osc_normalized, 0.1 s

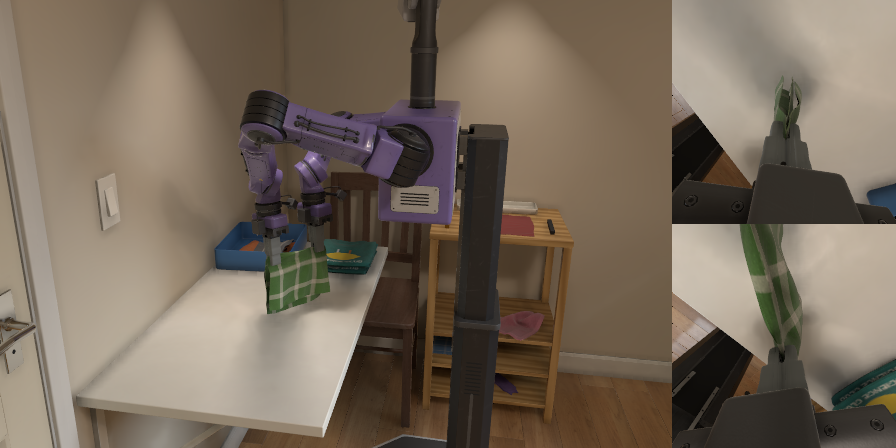R 323 -29 949, -9 6 -99, 80 -59 -11, 4. L 409 93 950, -9 6 -99, 79 -60 -11, 5. Base. Camera -71 1509 1526, 21 -93 -31, -98 -22 0

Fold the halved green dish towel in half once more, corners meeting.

[-0.029, -0.018, -0.007, 0.016, 0.020, 0.089, 0.89, -0.082, 0.011, -0.001, 0.000, 0.021, 0.087, 0.94, 0.000, 0.000, 0.000]
